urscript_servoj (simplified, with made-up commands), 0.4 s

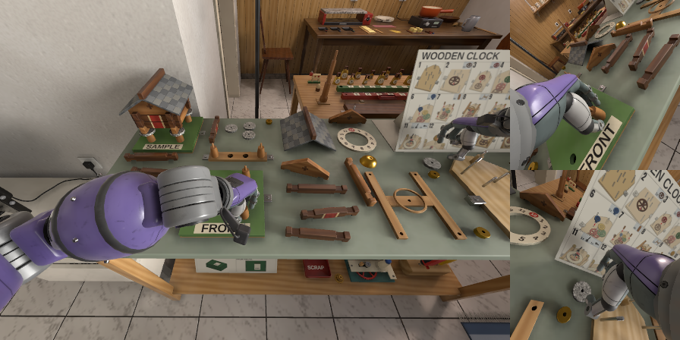R joints 80 53 -17 52 53 -65 -8, 609 -566 59, 0 0 -100, 97 -23 0, 36, tips 15 12 112, 16 82 113, 6 44 75, -10 40 66. L joints 79 38 -67 135 30 -86 52, 416 27 38, 3 1 -100, -88 48 -2, 30, tips 14 -24 124, 24 -69 126, 6 -69 125, -10 -40 62. Torso joints 363. Base. Head 0 48. Camera 185 0 440, 67 0 -74, 0 -100 0
right: servoj([1.3950, 0.9172, -0.2977, 0.9061, 0.9183, -1.1305, -0.1452])
right: rq_move(158)
right: set_thumb([0.015, 0.012, 0.112])
right: set_index([0.016, 0.082, 0.113])
right: set_middle([0.006, 0.044, 0.075])
right: set_ring([-0.010, 0.040, 0.066])
left: servoj([1.3728, 0.6633, -1.1721, 2.3521, 0.5258, -1.5041, 0.9160])
left: rq_move(175)
left: set_thumb([0.014, -0.024, 0.124])
left: set_index([0.024, -0.069, 0.126])
left: set_middle([0.006, -0.069, 0.125])
left: set_ring([-0.010, -0.040, 0.062])
set_torso([0.363])
set_base([0.000, 0.000, 0.0000])
set_head([-0.0004, 0.8372])

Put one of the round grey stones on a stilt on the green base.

right: servoj([1.3617, 0.9050, -0.2917, 0.8919, 0.9209, -1.0910, -0.1538])
left: set_ring([-0.010, -0.040, 0.066])
set_base([0.000, 0.000, 0.0001])
